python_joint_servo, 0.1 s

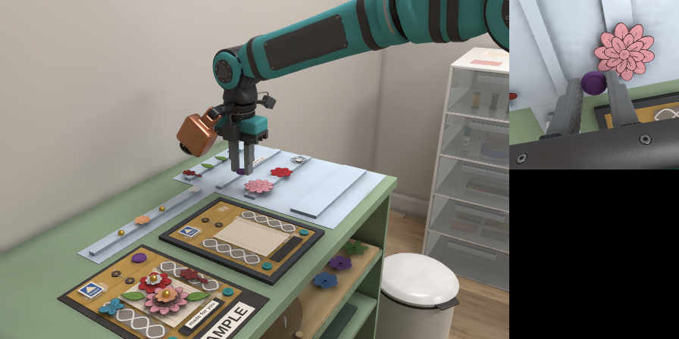R joints 18 10 101 0 69 -97, 708 -214 48, 0 0 -100, -98 19 0, 26. Camera 290 671 494, 36 -83 -42, -92 -39 -2
arm.servo_j([0.319, 0.177, 1.757, -0.003, 1.202, -1.695])
arm.gripper.move(0.026)

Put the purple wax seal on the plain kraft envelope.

arm.servo_j([0.222, 0.146, 1.803, 0.004, 1.188, -1.602])
arm.gripper.move(0.021)
